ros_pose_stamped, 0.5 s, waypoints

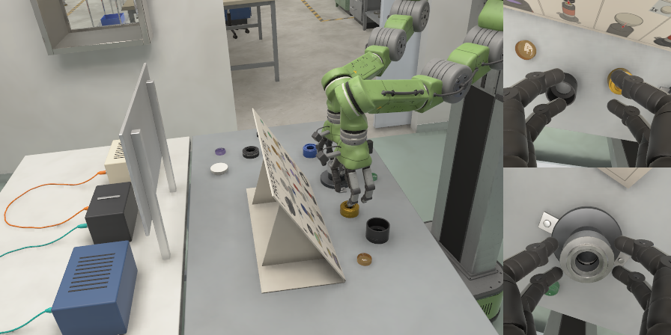R 504 124 906, 0 -1 -100, 35 -93 0, 57, tips 19 -37 146, 18 36 146, -18 36 146, -18 -37 146. L 570 354 972, 0 0 -100, 5 -100 1, 48, tips 18 32 147, 18 -32 146, -18 -32 146, -18 32 146. Base. Camera 983 1182 1625, -17 -83 -53, -96 25 -8
right_pose: {position: {x: 0.5042, y: 0.1238, z: 0.9064}, orientation: {x: 0.984, y: 0.180, z: -0.001, w: 0.002}}
right_gripper: {position: 0.0570}
right_thumb: {thumb_x: 0.0189, thumb_y: -0.0369, thumb_z: 0.1465}
right_index: {index_x: 0.0184, index_y: 0.0361, index_z: 0.1459}
right_middle: {middle_x: -0.0184, middle_y: 0.0364, middle_z: 0.1461}
right_ring: {ring_x: -0.0184, ring_y: -0.0368, ring_z: 0.1463}
left_pose: {position: {x: 0.5700, y: 0.3541, z: 0.9719}, orientation: {x: 1.000, y: 0.025, z: 0.001, w: 0.003}}
left_gripper: {position: 0.0476}
left_thumb: {thumb_x: 0.0184, thumb_y: 0.0320, thumb_z: 0.1467}
left_index: {index_x: 0.0184, index_y: -0.0316, index_z: 0.1462}
left_middle: {middle_x: -0.0184, middle_y: -0.0316, middle_z: 0.1462}
left_ring: {ring_x: -0.0184, ring_y: 0.0317, ring_z: 0.1461}
base: {forward: 0.0000, left: 0.0000, turn_left: 0.000}

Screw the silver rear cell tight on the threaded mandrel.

right_pose: {position: {x: 0.5043, y: 0.1243, z: 0.9066}, orientation: {x: 0.781, y: 0.625, z: -0.001, w: 0.000}}
right_gripper: {position: 0.0451}
right_thumb: {thumb_x: 0.0189, thumb_y: -0.0294, thumb_z: 0.1465}
right_index: {index_x: 0.0184, index_y: 0.0311, index_z: 0.1459}
right_middle: {middle_x: -0.0184, middle_y: 0.0314, middle_z: 0.1461}
right_ring: {ring_x: -0.0184, ring_y: -0.0298, ring_z: 0.1464}
left_pose: {position: {x: 0.5700, y: 0.3540, z: 0.9719}, orientation: {x: 1.000, y: 0.025, z: 0.001, w: 0.002}}
left_thumb: {thumb_x: 0.0184, thumb_y: 0.0319, thumb_z: 0.1470}
left_index: {index_x: 0.0184, index_y: -0.0319, index_z: 0.1462}
left_middle: {middle_x: -0.0184, middle_y: -0.0319, middle_z: 0.1462}
left_ring: {ring_x: -0.0184, ring_y: 0.0320, ring_z: 0.1462}
base: {forward: -0.0001, left: 0.0001, turn_left: 0.000}
